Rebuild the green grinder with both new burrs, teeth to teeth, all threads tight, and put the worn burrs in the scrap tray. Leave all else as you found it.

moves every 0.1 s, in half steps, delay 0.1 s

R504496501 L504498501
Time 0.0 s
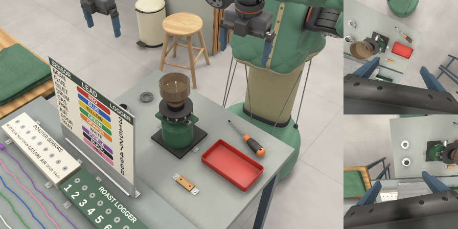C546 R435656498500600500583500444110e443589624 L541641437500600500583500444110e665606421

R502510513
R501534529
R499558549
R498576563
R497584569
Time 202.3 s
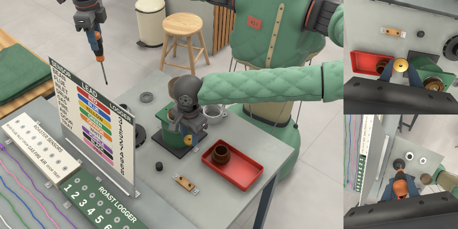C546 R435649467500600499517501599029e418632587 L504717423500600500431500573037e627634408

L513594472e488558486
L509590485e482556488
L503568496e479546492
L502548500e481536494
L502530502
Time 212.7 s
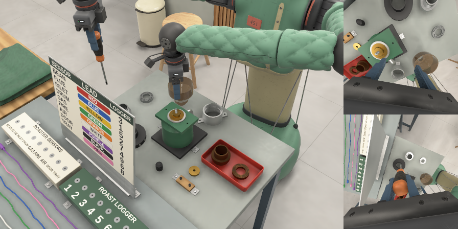C546 R435649467500600499517501599029e418632587 L491702475500600500494500600077e602624418

L427494586
L425504586
L430520580
L435538577
L443562566
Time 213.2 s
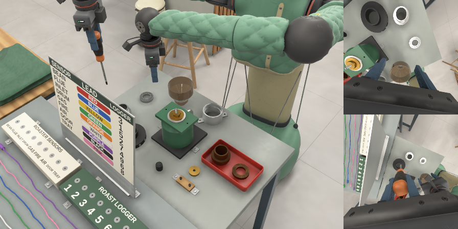C546 R435649467500600499517501599029e418632586 L472702497501600500494500600077e577624431

L455580555
L471596537
L482600521e452558515
L494588511e466552508
L501564506
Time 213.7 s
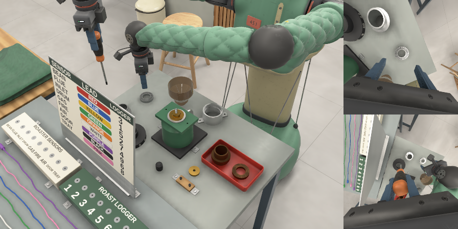C546 R435649467500600499517501599029e418632586 L460724509501600500494500600077e560635439

L504532503
L502508500
hold
hold
hold
hold
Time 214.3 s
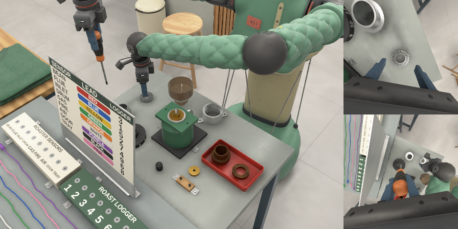C546 R435649467500600499517501599029e418631586 L460733510500600500494500600077e558639440

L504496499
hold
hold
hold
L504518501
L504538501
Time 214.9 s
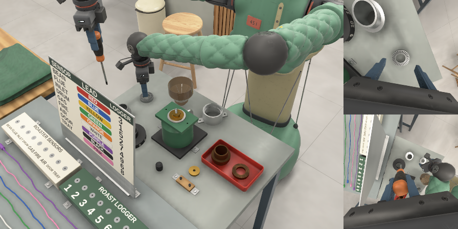C546 R435649467500600499517501599029e418631586 L460734510500600500494500600077e558639439

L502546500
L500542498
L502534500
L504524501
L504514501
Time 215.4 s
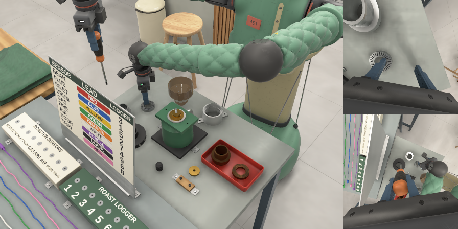C546 R435649467500600499517501599029e418631586 L460744509500600500494500600077e556645439

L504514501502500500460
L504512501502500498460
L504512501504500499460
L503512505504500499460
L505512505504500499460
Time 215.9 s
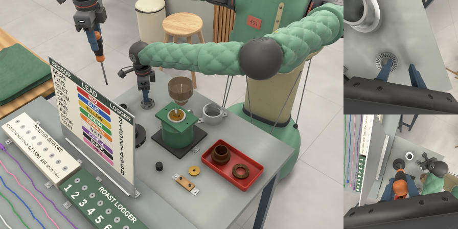C546 R435649467500600499517501599029e418632586 L460744509499600498494502600037e555644440

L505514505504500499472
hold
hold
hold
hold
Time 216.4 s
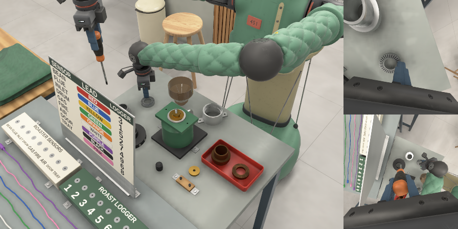C546 R435649467500600499517501599029e418632586 L460744510500600499494501600000e556645439

L504494501
L504470499500500500540
L506434489500500500540
L510412478500500500540
L512428470502500500540
L511464472502500500540
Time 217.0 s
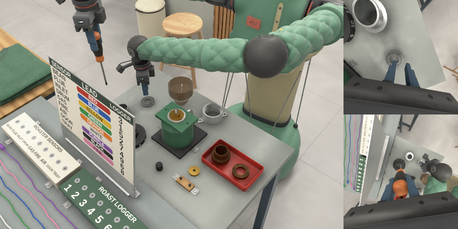C546 R435649467500600499517501599029e418631586 L461733507500600499494501600034e560639438

L506504481500500500525
L502528490
L502526500
hold
L504498501
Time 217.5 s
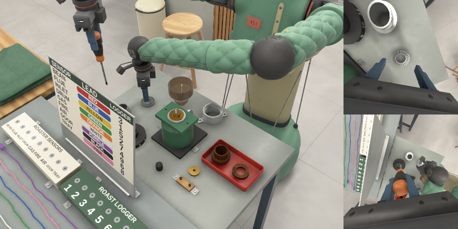C546 R435649467500600499517501599029e418632586 L462733503500600500494500600077e562640435

hold
hold
hold
L502516500
L502536500e485528503
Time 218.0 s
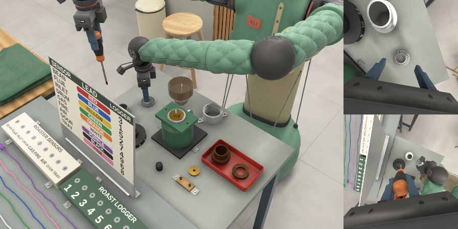C546 R435649467500600499517501599029e418631586 L462734503500600500494500600077e562640435

L504548501e483530505
L502542500e486534501
L504534501
L504524501
L502510500
